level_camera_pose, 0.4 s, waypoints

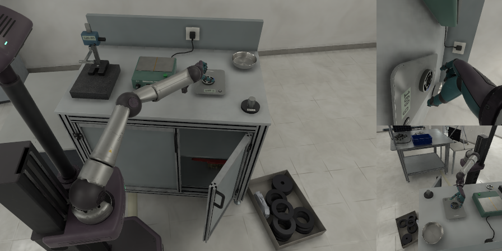R 104 863 1146, 70 60 38, -48 0 88, 64, tips 15 -7 124, 15 100 125, 6 43 74, -10 41 65, -21 39 59. Camera 1341, 0 74 67, 100 0 0
R526716537570560538452500588064t500500500i500500500m500500500r500500500l500500500

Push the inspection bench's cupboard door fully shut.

R525714536571560538452500588064r500499501l500501499
